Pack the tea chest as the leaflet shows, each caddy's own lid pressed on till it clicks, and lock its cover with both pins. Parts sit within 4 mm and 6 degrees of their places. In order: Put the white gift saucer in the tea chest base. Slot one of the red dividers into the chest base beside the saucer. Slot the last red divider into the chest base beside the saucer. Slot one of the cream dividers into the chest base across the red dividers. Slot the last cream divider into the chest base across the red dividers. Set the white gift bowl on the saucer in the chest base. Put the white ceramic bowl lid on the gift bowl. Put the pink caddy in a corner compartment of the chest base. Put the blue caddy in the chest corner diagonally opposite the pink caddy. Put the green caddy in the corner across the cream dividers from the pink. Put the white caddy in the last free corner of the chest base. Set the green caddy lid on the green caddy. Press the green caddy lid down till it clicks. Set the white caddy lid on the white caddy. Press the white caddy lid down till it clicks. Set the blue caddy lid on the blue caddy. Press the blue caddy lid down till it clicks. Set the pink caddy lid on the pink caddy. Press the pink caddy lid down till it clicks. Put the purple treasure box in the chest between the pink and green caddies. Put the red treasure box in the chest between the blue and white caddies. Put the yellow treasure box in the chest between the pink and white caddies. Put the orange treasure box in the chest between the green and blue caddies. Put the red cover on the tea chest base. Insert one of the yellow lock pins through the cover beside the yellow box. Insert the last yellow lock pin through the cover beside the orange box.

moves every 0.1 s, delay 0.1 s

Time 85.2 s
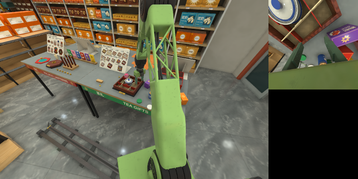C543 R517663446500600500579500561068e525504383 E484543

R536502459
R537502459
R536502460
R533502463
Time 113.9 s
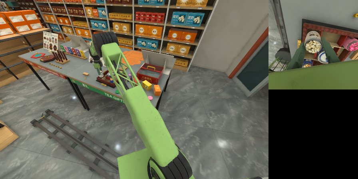C543 R404663488500600500508500600051e460551399 E484543

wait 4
R500501499
R501502499
R501504499
R500505499
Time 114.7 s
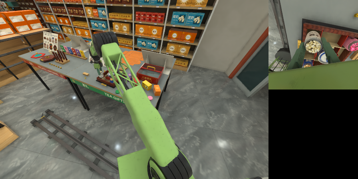C543 R404664488500600500508500600051e460551400 E484543

R500506500
R500505500
R500505500
R500505500
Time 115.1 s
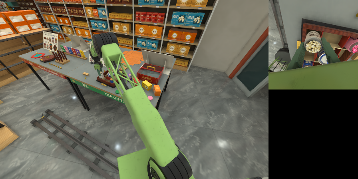C543 R404667488500600500508500600051e459552400 E484543

R500505500
R500505500
R500505500
R500505500
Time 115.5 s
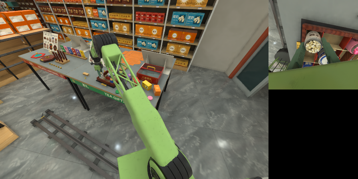C543 R404669488500600500508500600051e459553400 E484543

R500505500
R500505500
R500505500
R500505500
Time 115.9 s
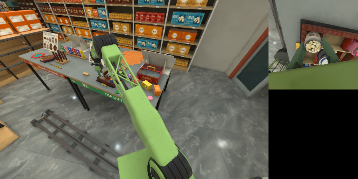C543 R404671488500600500508500600051e459554401 E484543

R500505500
R500505500
R500504500
R500503500
